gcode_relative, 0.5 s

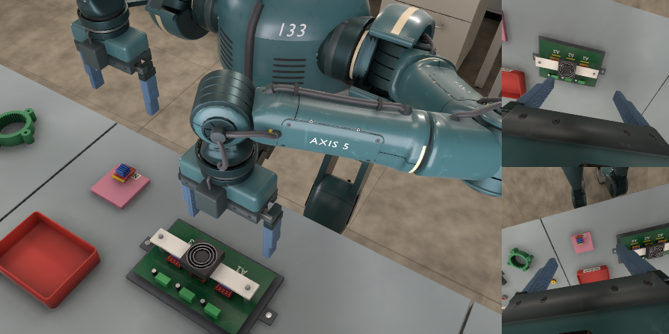R 328 -129 212, 0 0 -100, 0 100 0, 110. L 433 154 185, 0 0 -100, 0 100 0, 110. Base. Camera 736 389 733, -55 -37 -75, -55 83 0

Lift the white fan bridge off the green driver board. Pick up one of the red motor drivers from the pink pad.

M100 (base) 11.5 -14.0 0.9
